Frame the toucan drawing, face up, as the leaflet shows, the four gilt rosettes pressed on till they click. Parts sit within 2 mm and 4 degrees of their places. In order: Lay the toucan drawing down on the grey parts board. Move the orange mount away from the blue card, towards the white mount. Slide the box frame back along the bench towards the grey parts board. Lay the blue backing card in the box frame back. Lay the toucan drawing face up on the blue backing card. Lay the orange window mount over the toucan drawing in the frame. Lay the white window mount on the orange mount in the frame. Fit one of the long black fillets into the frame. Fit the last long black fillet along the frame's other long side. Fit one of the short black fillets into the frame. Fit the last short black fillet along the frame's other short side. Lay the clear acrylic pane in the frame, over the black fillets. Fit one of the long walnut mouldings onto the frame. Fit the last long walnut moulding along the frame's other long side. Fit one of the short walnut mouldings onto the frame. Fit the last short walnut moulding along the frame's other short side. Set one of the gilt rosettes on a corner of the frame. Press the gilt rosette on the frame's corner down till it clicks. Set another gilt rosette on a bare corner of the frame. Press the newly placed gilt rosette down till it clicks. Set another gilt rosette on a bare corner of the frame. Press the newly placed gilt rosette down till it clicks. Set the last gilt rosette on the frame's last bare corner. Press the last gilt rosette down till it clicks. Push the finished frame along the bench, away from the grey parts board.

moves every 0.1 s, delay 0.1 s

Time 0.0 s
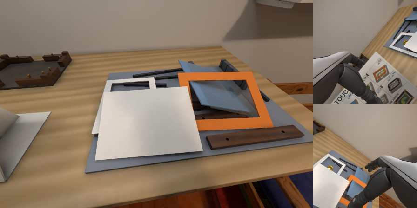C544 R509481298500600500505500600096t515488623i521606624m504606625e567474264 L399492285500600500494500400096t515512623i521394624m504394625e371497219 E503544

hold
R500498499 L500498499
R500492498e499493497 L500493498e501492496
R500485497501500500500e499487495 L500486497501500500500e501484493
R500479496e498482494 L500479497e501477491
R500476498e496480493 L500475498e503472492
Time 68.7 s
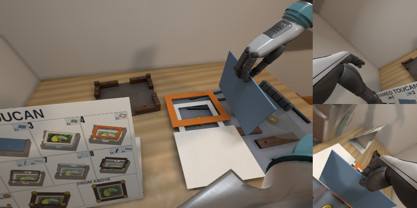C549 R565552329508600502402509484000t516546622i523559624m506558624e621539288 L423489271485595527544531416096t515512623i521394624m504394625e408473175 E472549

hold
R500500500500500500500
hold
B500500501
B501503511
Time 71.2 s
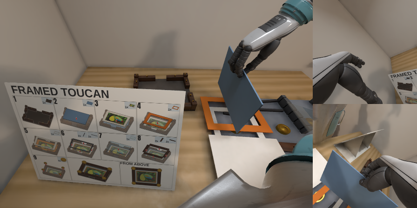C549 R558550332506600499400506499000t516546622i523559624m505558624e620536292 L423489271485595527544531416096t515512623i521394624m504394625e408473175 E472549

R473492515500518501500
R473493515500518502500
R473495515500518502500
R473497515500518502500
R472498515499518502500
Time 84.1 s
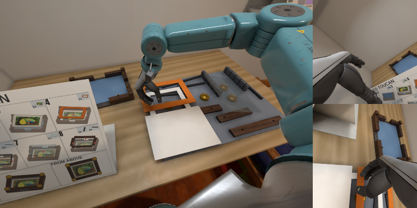C549 R495588333547587487418549531028t515526625i524568625m506569625e563524332 L423489271485595527544531416096t515512623i521394624m504394625e408473175 E472549

R495507471498482499500
R496508471498482498500
R495507471498482498500
R495507470498482499500
R495507471499483499500
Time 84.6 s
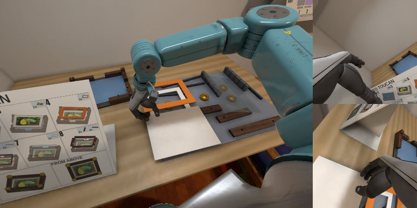C549 R492592319552586501414552501028t515526625i524568625m506569625e557526333 L423490271485595527544531416096t515512623i521394624m504394625e408473175 E472549

R496506474499485499500
R497505478499487499500
R498504485499491499500
R498502491499494499500
R499501496
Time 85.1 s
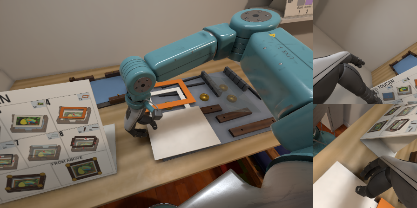C549 R490595308552585512417553481028t515526625i524568625m506569625e551527333 L423490271485595527544531416096t515512623i521394624m504394625e408473175 E472549

hold
hold
R501507500e499500500
R501514500
R501517501
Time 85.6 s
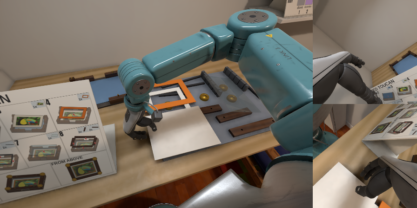C549 R490597307552585513418553479028t515526625i524568625m506569625e550528334 L423489271485595527544531416096t515512623i521394624m504394625e408473175 E472549

R502516501
R505511502
R508506502
R509502502
R510501502
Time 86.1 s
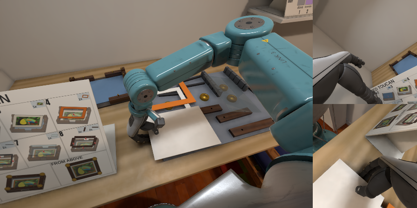C549 R492602308552585513418553479028t515526625i524568625m506569625e552530334 L423489271485595527544531416096t515512623i521394624m504394625e408473175 E472549

R511500503
R510500503
R506497502
R502494500
R500495500
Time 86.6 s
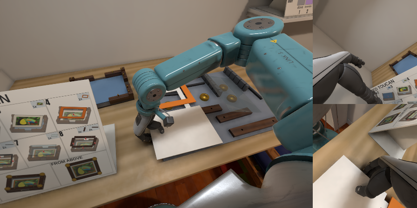C549 R497602309552585513418553479028t515526625i524568625m506569625e557530333 L423489271485595527544531416096t515512623i521394624m504394625e408473175 E472549

R500498500
hold
hold
R499498500501500499500t500506500i500496500m500495500
R498496500501500498500
R497495499501500497500i500496500m500494500
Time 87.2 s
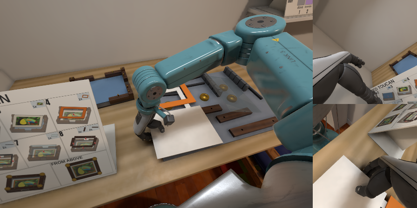C549 R497601309552584513418554480027t515526625i524568625m506568626e557530333 L423489271485595527544531416096t515512623i521394624m504394625e408473175 E472549

R498495499501500496500t500505500i500495500m500494500
R498495499501500496500t500504500m500495500
R498494500501500497500t500504500i500495500m500494500
R498494500501500497500t500505500i500495500m500494500
R498493499500501497500t500505500i500495500m500494500
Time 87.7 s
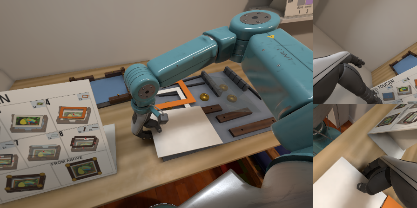C549 R496598309557581515422559481011t516534625i524562625m506559626e552527334 L423489271485595527544531416096t515512623i521394624m504394625e408473175 E472549

R500492500500500497500t500501500i500499500m500499500
R502490500t501510496i499496498m499496497
R504485501501500499500t502519492i498492497m499492495
R506480502501500498500t502525488i498488495m499488493e504484498
R507477502t502521491i498489496
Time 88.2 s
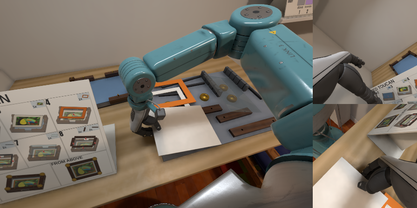C549 R497593309560578515424562481002t516539623i524558625m506555625e551524333 L423489271485595527544531416096t515512623i521394624m504394625e408473175 E472549

R508476502500500498500i498489496m499488494
R509474502
R511472502500500500500
R516466503499500505500t501519492
R522461506497500509500
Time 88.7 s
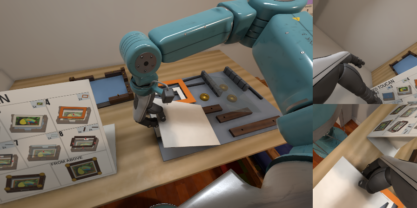C549 R502577310561577516425563481000t516541623i523555624m505553624e560516331 L423489271485595527544531416096t515512623i521394624m504394625e408473175 E472549

R530461508496501513500
R535463508496501515500
R539466509496500516500
R541470510496500516500t501521491
R544475511496500516500
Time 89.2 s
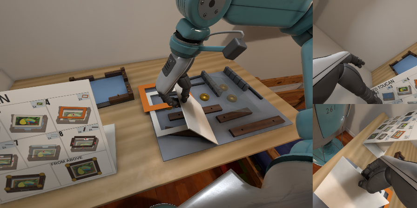C549 R517560313541591510412543479000t516541623i523555624m505553624e587517323 L423489271486595527544531416096t515512623i521394624m504394625e408473175 E472549

R545479512496500516500
R541485510496500514500
R535490509497500512500
R525494507498500508500
R515497504498500504500
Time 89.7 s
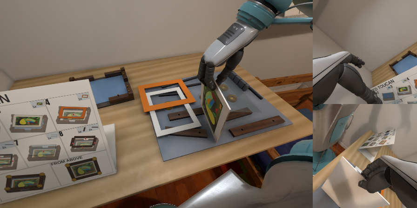C549 R539550319512599504404513477000t516541623i523555624m505552624e615529300 L423489271486595527544531416096t515512623i521394624m504394625e408473175 E472549

R506499502499500501500
R502500501500500500500
hold
hold
hold
hold
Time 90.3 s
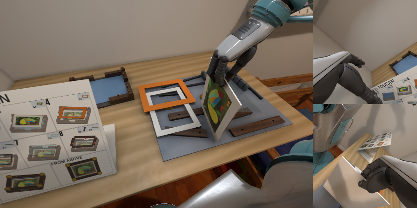C549 R541549319510599503403510476000t516541623i523555624m505552624e616530299 L423489271485595527544531416096t515512623i521394624m504394625e408473175 E472549

hold
R499500501t500521491m500491496
hold
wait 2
R500496500
R500490500
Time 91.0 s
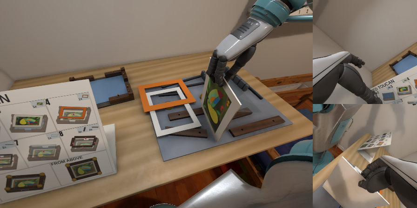C549 R541549320510599503403510476000t516541624i523555624m506553624e615530299 L423489271485595527544531416096t515512623i521394624m504394625e408473175 E472549

R500480500
R500473500
R500475500
R500482499
R500490500
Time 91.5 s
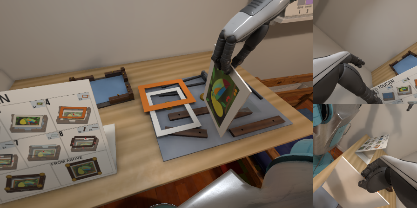C549 R541538320510599503403510476000t516541624i523555624m506553624e613527303 L423489271485595527544531416096t515512623i521394624m504394625e408473175 E472549

Rt499521490
hold
hold
B502501505
B506503517
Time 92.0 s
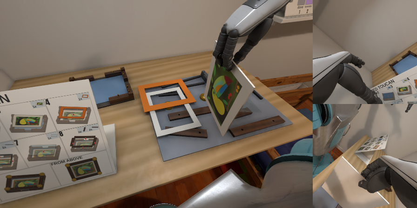C549 R541537320510599503403510476000t515541623i523555624m506553624e612526303 L423489271485595527544531416096t515512623i521394624m504394625e408473175 E472549

B512505534
B517507550
B521509561
B522511564
B521510561
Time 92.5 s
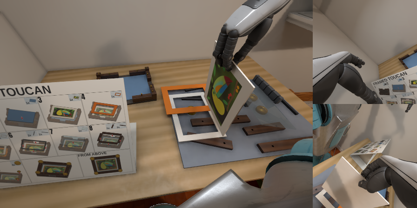C549 R541537320510599503403510476000t515541623i523555624m506553624e612526303 L423489271485595527544531416096t515512623i521394624m504394625e408473175 E472549

B518508553
B513506539
B507503521
hold
R502500499
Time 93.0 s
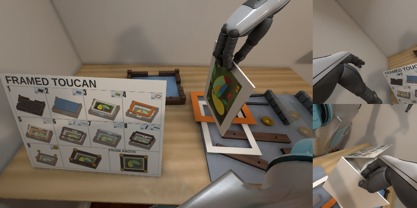C549 R541537320510599503403511476000t515541623i523555624m506553624e613526303 L423489271486595527544531416096t515512623i521394624m504394625e409473175 E472549

hold
hold
hold
R494498506500501501500
R487496512500503502500
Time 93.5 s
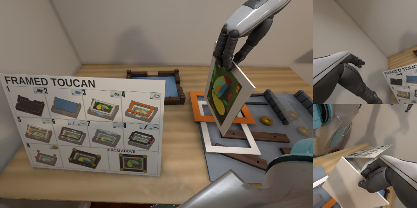C549 R540537320509600503403510477000t515541623i523555624m506553624e611526304 L423489271485595527544531416096t515512623i521394624m504394625e408473175 E472549

R476493522500505503500
R468491530500507505500
R464491534499509506500
R463493535499509506500
R462495535500509506500e476490518
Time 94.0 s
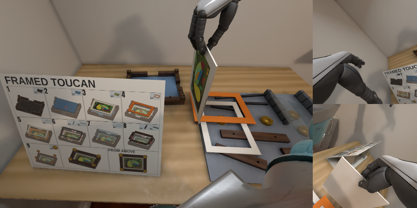C549 R526533333503600500401503488000t515541623i523555624m506553624e604522312 L423489271485595527544531416096t515512623i521394624m504394625e408473175 E472549

R462497535501508506500
R462498535501509506500
R462500536500509507500
R462502536500509507500
R462504535500509506500
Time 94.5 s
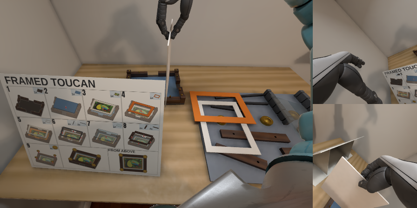C549 R503532354491600500401491505000t515541623i523555624m506553624e586518324 L423489271485595527544531416096t515512623i521394624m504394625e408473175 E472549

R463506535500509506500e473498512
R464508534501508506500e474499510
R468509531501507506500t498521490e474501510
R472508526500507505500
R480505518500505504500
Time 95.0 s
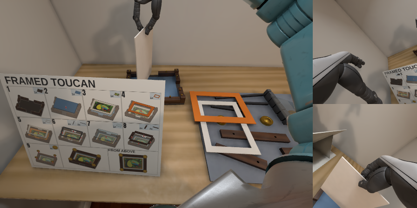C549 R486536369482598501403483517000t515541623i523555624m506553624e574518329 L423489271485595527544531416096t515512623i521394624m504394625e408473175 E472549

R488503510501503502500
R495501505
hold
hold
hold
hold
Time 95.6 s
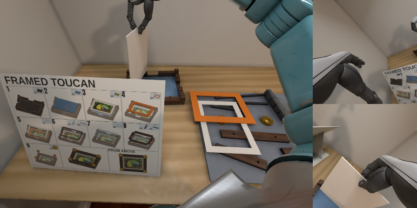C549 R482537373480598502404480521000t515541623i523555624m506553624e569519330 L423489271485595527544531416096t515512623i521394624m504394625e408473175 E472549

hold
R502499499
hold
hold
hold
R496501502500502502500
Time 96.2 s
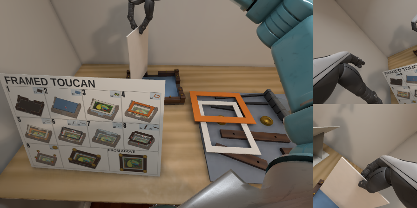C549 R482537373480598502404480521000t515541623i523555624m506553624e569519330 L423489271485595527544531416096t515512623i521394624m504394625e408473175 E472549

R494503504500503503500
R495509503
R498516501
R500521500
R500521500
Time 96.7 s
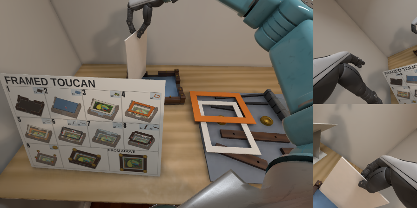C549 R480543374478597503405478524000t515541623i523555624m506553625e570522331 L423489271485595527544531416096t515512623i521394624m504394625e408473175 E472549

R498518499500499501500
R496513498500498501500
R493507499500494500500
R489503500500490500500
R485501503500487500500
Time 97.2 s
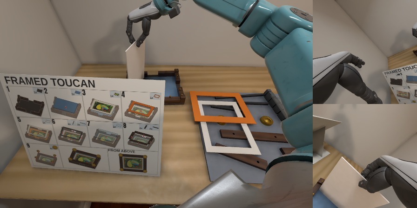C549 R478549374477597501404477518000t515541623i523555624m506553625e570525331 L423489271485595527544531416096t515512623i521394624m504394625e408473175 E472549

R484500505500485500500
R484499505500485500500
R486499504500487500500
R488499503501490500500
R491500502501493499500
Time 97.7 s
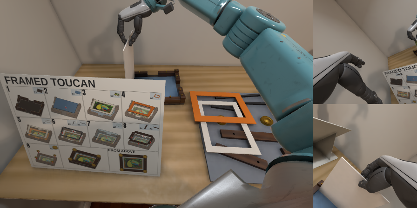C549 R470549376477597495403477492000t515541623i523555624m506553625e550526333 L423489271485595527544531416096t515512623i521394624m504394625e408473175 E472549

R493499501500495500500
R496499500500497500500
hold
R500500500
R500500500500500500500
hold
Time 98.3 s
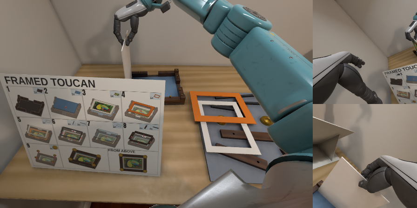C549 R468549376478597494404477487000t515541623i523555624m506553625e545525333 L423489271485595527544531416096t515512623i521394624m504394625e408473175 E472549

R501500500t499516493i499494498m500493497
R506501500500500501500t499505498i500498499m500497499
R514502501500501502500t500499500i500501500m500501500e520501501
R527504501500502502500t500499500
R536506501500502503500t500499500i500502500m500502500
R536509501500502503500t500498500i500503500m500502500
